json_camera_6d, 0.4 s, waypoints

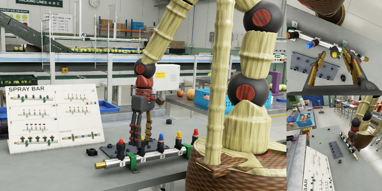R -5 171 1148, -4 98 18, -61 12 -79, 63. Base. Camera 1337, 4 -98 -18
{"arm": {"position": [-0.005, 0.171, 1.148], "rotation": [0.795, 0.141, -0.590, -0.605, 0.120, -0.787], "gripper": 0.063}, "base": [0.000, 0.000, 0.000]}

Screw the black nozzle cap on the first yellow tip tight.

{"arm": {"position": [-0.006, 0.171, 1.149], "rotation": [0.981, 0.002, 0.196, 0.192, 0.184, -0.964], "gripper": 0.023}, "base": [0.000, 0.000, 0.000]}
